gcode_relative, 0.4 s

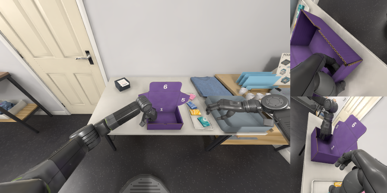R 424 -397 948, 13 23 -97, 48 84 26, 47, tips 15 16 124, 24 77 125, 6 78 125, -10 40 66, -22 39 59. L 496 -17 811, 34 37 -87, 0 92 39, 12, tips 17 -35 123, 23 -62 123, 6 -61 122, -10 -43 56, -22 -41 51. Base. Head 0 41. Camera 89 -3 1408, 73 0 -68, 0 -100 0

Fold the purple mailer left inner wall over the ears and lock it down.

T1 G91 G1 X0.0 Y0.0 Z0.0 A0.0 B0.0 C0.0 S46.6
T2 G91 G1 X-0.1 Y-1.6 Z17.5 A-8.6 B6.0 C1.5 S17.3
T2 M100 (thumb) -0.6 3.5 0.3
T2 M100 (index) 0.0 -1.2 0.1
T2 M100 (middle) 0.0 -1.7 1.6
T2 M100 (ring) 0.2 1.8 1.4
T2 M100 (little) 0.1 1.6 1.8
